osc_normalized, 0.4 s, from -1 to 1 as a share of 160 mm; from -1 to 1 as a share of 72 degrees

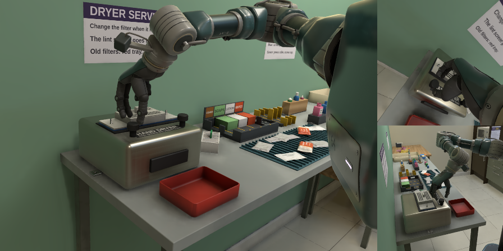R 472 -285 167, 1 -1 -100, 82 -57 1, 38, tips 14 19 124, 24 72 125, 6 72 125, -10 42 59, -22 41 53. Base. Camera 221 382 372, 17 -94 -30, -98 -20 8

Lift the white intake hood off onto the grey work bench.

[0.044, -0.257, 0.124, 0.000, 0.000, 0.000, 0.22, 0.000, 0.000, 0.000, 0.000, 0.000, 0.000, 0.000, 0.000, 0.000, 0.001, -0.004, 0.019, -0.002, 0.000, 0.019, 0.000, 0.000, 0.000]
